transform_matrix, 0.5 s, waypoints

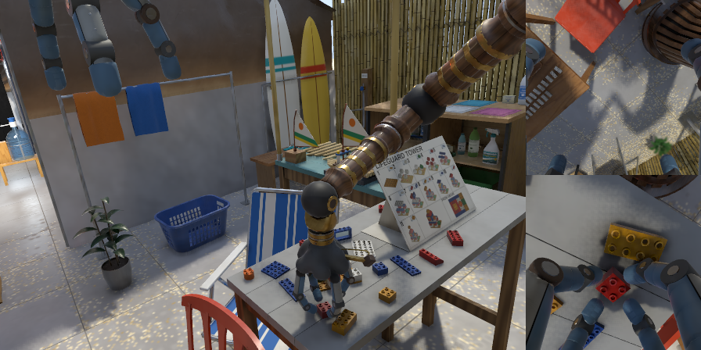R 446 34 32, 0 0 -100, 34 94 0, 43, tips 0 -31 178, 31 0 179, 0 31 179, -31 0 179. L 368 480 633, 0 0 -100, 0 -100 0, 195, tips 0 110 179, 110 0 179, 0 -110 179, -110 0 179. Base. Camera -65 572 642, 75 -57 -33, -63 -77 -10
right matrix: -0.941 0.339 -0.002 0.446 0.339 0.941 -0.001 0.034 0.002 -0.001 -1.000 0.032; gripper: 0.043; thumb: 0.000 -0.031 0.178; index: 0.031 0.000 0.179; middle: 0.000 0.031 0.179; ring: -0.031 0.000 0.179
left matrix: 1.000 -0.001 0.002 0.368 -0.001 -1.000 -0.002 0.480 0.002 0.002 -1.000 0.633; gripper: 0.195; thumb: 0.000 0.110 0.179; index: 0.110 0.000 0.179; middle: 0.000 -0.110 0.179; ring: -0.110 0.000 0.179
base: 0.000 0.000 0.000

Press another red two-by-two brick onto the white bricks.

right matrix: -0.941 0.339 0.000 0.447 0.339 0.941 0.001 0.034 0.001 0.001 -1.000 0.026; gripper: 0.012; thumb: 0.000 -0.016 0.177; index: 0.013 0.000 0.176; middle: 0.000 0.014 0.176; ring: -0.013 0.000 0.176
left matrix: 1.000 -0.001 0.002 0.368 -0.001 -1.000 -0.003 0.479 0.002 0.003 -1.000 0.633
